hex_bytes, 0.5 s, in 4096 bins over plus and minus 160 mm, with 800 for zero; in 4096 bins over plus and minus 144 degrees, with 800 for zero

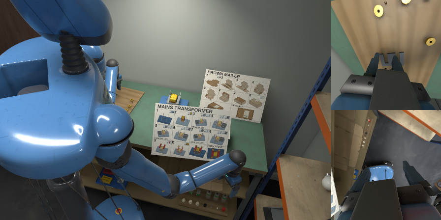R 344 1030 628, 0 100 0, 38 0 -93, 94. L -311 994 1355, 0 99 12, -61 9 -78, 38. Base. Camera 1936, 3 65 76, 100 -4 0

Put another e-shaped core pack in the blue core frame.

8008008008008008000002A4A4F9027B582E70697D800800800
